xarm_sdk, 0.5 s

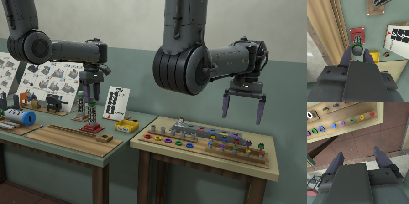R 394 -345 994, 0 0 -100, 0 -100 0, 94. L 419 284 948, 0 0 -100, 97 -24 0, 38. Base. Camera -416 -399 1244, 87 40 -27, 43 -90 5
right.set_servo_cartesian([394.3, -345.1, 993.6, 180.0, 0.0, 0.0])
right.set_gripper_position(850)
left.set_servo_cartesian([419.3, 284.4, 948.0, 179.9, -0.1, 76.0])
left.set_gripper_position(348)
base.move(0.0, 0.0, 0.0)

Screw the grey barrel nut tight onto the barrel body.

right.set_servo_cartesian([394.1, -344.9, 993.7, 180.0, 0.0, 0.0])
left.set_servo_cartesian([418.8, 285.1, 947.9, 180.1, -0.2, 74.4])
left.set_gripper_position(4)
base.move(0.0, 0.1, 0.0)
